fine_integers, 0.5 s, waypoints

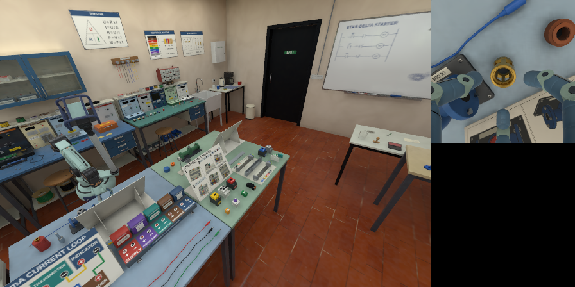R 358 264 946, 0 -1 -100, 50 87 -1, 57, tips 0 -37 146, 32 18 146, -32 18 146. Base. Camera 1438 863 1894, -83 22 -52, 29 95 -7
35825,26428,94647,8089,30342,-161,5748,0,-3686,14634,3182,1801,14631,-3189,1833,14611,0,0,0

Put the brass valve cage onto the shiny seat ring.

35734,26459,93205,8095,30385,-28,5765,0,-3605,14630,3203,1804,14630,-3212,1835,14610,-25,10,0
